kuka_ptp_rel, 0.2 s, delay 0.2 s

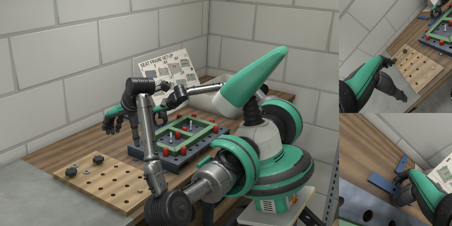R joints 123 46 -105 99 67 -63 61, 651 -163 15, 4 0 -100, 100 -2 4, 26, tips 15 27 124, 24 68 125, 7 69 124, -10 40 59, -21 39 54. L joints 134 92 -57 113 108 -108 15, 358 382 270, 0 0 -100, -97 24 0, 96, tips 15 12 123, 21 -106 124, 4 -106 125, -13 -107 122, -28 -104 102. Torso joints 121. Base. Camera -371 1155 804, 54 -74 -40, -81 -59 1

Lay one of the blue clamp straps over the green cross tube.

R: PTP_REL {A1 0.85, A2 0.06, A3 0.81, A4 -0.02, A5 1.06, A6 -1.10, A7 -0.78}
R: GRIP(11.5)
R: SET_ring({ring_x -1.0, ring_y 0.7, ring_z -0.5})
L: PTP_REL {A1 0.08, A2 0.12, A3 0.08, A4 0.06, A5 0.10, A6 -0.08, A7 -0.01}
